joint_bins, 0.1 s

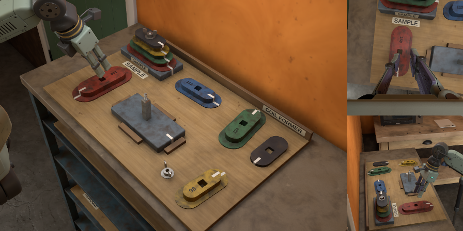R joints -71 92 60 124 85 96 -40, 664 45 100, 37 -10 -92, -25 -97 1, 25. Torso joints 573. Base. Camera -14 -510 739, 65 32 -69, 44 -90 0

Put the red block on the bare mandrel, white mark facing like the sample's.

127 127 128 127 129 128 131 130 128 128 128 128
